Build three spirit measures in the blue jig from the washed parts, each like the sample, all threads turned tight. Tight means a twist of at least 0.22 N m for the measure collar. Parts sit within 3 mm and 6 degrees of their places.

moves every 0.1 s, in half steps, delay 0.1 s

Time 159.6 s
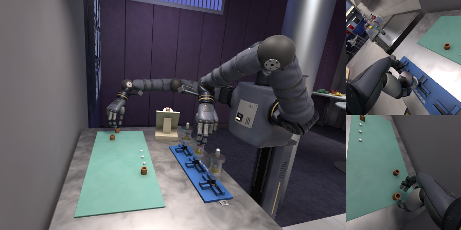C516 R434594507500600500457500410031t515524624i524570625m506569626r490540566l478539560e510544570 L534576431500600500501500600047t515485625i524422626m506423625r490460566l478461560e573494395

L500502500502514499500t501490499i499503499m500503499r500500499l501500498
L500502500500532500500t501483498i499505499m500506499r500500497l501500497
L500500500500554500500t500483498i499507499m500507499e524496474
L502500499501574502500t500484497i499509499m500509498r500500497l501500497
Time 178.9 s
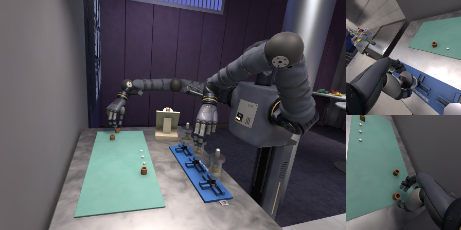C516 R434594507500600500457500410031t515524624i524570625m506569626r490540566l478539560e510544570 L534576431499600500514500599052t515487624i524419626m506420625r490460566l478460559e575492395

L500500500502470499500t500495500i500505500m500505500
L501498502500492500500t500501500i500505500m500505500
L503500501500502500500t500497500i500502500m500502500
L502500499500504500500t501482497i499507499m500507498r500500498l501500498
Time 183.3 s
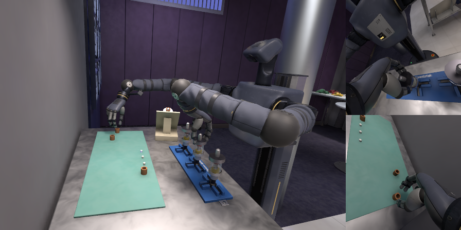C516 R434594507500600500457500410031t515524624i524570625m506569626r490540566l478539560e510544570 L534577431500600501419500441043t519482624i523424625m506425625r490457556l478458551e570540369

Lt496464489
hold
L500500500499504498500
L500500500500522500500
L500500500500542500500e478496521
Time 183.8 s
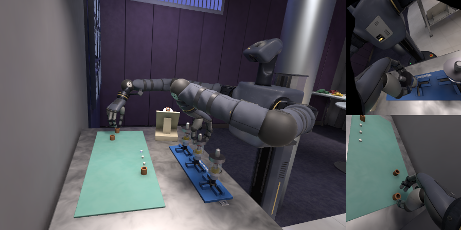C516 R434594507500600500457500410031t515524624i524570625m506569626r490540566l478539560e510544570 L534577431500600501418500443043t518482624i523424625m506425625r490457556l478458551e569541371

L500500500500550500500t496465489e476476526
L501500502500548500500e481462526
L501500502500530500500t494465488i499518496
hold
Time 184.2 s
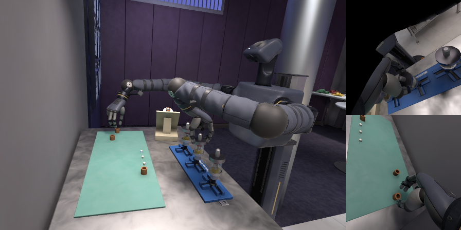C516 R434594507500600500457500410031t515524624i524570625m506569626r490540566l478539560e510544570 L534577431500600501404500473042t520482624i523425625m505425625r490457556l478458551e565535375

Lt491465488i499517496
hold
hold
hold
R499516503 L501500502500502500500t495482496i499509498m501509497
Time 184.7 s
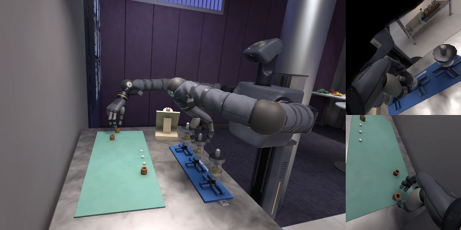C516 R434594507500600500457500410031t515524624i524570625m506569626r490540566l478539560e510544570 L534577431500600501403500474041t519481624i523425625m505425625r490457556l478458551e565535375

R500532504t500504500i500496500m500495500 L501500502500500500500t500499500i500501500m500501500
R500536504t500505500i500495500 L501500502500498500500t500501500i500498500m500499500
R501530502t500505500i500495500m500494500 L500500500500496500500t499502500i500497500m500497500
R500518500t500505500i500495500m500494500 L500500500500496500500t499503500i500496500m500496500
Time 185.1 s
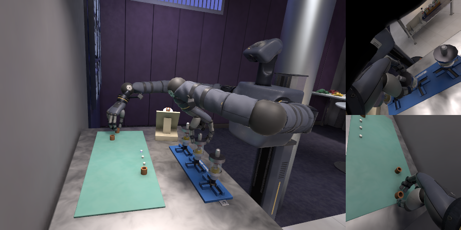C516 R434600508500600500457500410023t515527624i524566625m506565626r490540566l478539560e510547570 L534577431500600501404500472046t521484624i523423625m505423625r490457556l478458551e565535375

Rt500504500i500495500m500494500 L500500500500496500500t498508500i500492500m500492500r500501502l500501501
Rt500504500i500495500m500494500 L500500500500496500500t497507500m501495500r500500504l501503503
Rt500503499i500499499m500498499 L500496500500496500500t496503500i500497500r500501504l501502505
Rt501509497i499497498m500497497r500500498l501500498 L500482500
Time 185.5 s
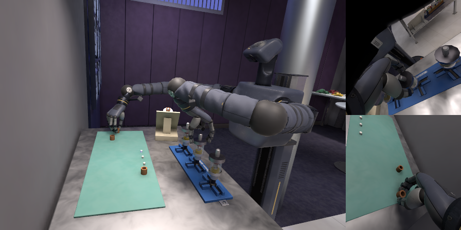C516 R434602508500600500457500410016t515530625i524562626m506560626r490540566l478539560e510548570 L534577431500600501405500469060t518491624i524416625m506416625r490457559l479461553e566536374

Rt501515495i499495498m500494496r500500497 L499464498500496500500r500503504l500500502e502476503
Rt501516495i498493498m500493497r500500497l501500497 L493450497500490500500r500502504l500500502
R503496501r500500497 L485446495500480500500t499495500i500504500m500504500r500501505l500500504
R502482499t501514496i498492498r500500497l501500498 L472458489500466500500t499488500i500512500m500512500
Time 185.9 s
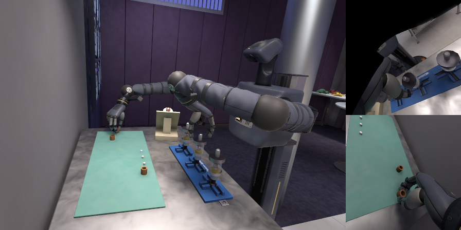C516 R434602508500600500457500410014t515532624i524562625m506560625r490540564l479539557e510547570 L533568430500600501407500463059t516490624i523416625m506416625r490460564l479461557e567530375

R503462498500498500500i499492498r500500497l500500498 L462476484499452498500t499488500i500512500m500512500
R515440491r500500497l500500498 L456492482500442500500t500499500i500501500m500501500e514492489
R530424484 L454504482500438500500t501494499i500502499m500502499r500500499l500500499e517496485
R548420475500498500500r500501497l500501498 L452510480500438500500t500497500i500503500m500503500r499500500l501500500e518500484
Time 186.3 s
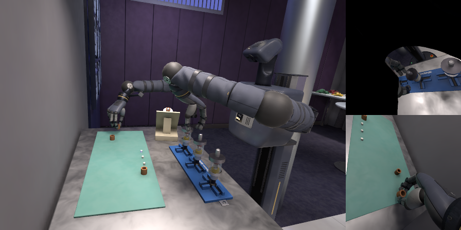C516 R435594507500600500458500409014t515532624i524562625m506560625r490540560l479540555e510544571 L525563428500600501424501435038t515480624i524427626m506427625r490460566l479461560e568529374

R564426470 L451516481500436500500r499500500
R574434464500496500500e518462526 L449522482498436501500t500499500i500501500m500501500r500500501
R579442461r500501498l500501498 L451526481499436503500t501492498i500504499m500504499r500500498l500500499
R584450458499496498500 L451528481501436502500t500498500i500502500m500502500r501500500l499500500
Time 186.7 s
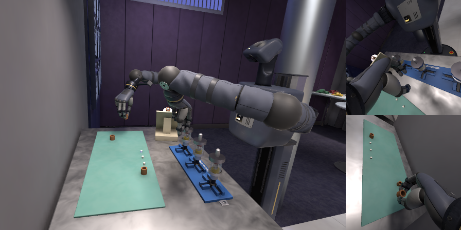C516 R448577500499600500459500409014t515532624i524562625m506560625r490541558l479541553e514536577 L514567423501600500464500407033t515477624i523429625m506429625r490460566l479461559e571530370

R586454457 L451530481501438502500t500494499i500504499m500504499r500500498l500500499
R588460456499496498500r499501499 L449532482498438501500t499504501i500499500m500499500r500500501l500500501e518504487
R588464456499496498500e509472504 L452536483498436501500e517496490
R589468454502496499500 L452538483501436502500t500504501i500498501m500498501e516502488
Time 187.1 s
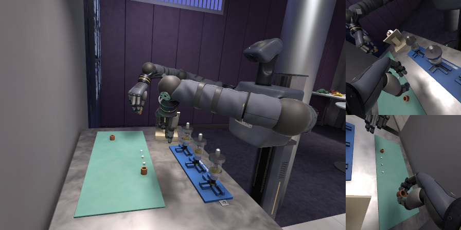C516 R470566489500600500462500408014t515532624i524562625m506560625r490542556l478541551e518529580 L501574419501600500518500402027t515473624i524432625m506432625r490460565l478461559e576532367

R593472452502496499500 L452540483501436502500e509502492
R593476452499496498500 L451544481498436501500e505498497
R593478452499496498500 L452546483498438501500e501492502
R593482452500494500500 L457548487499444503500e494492506
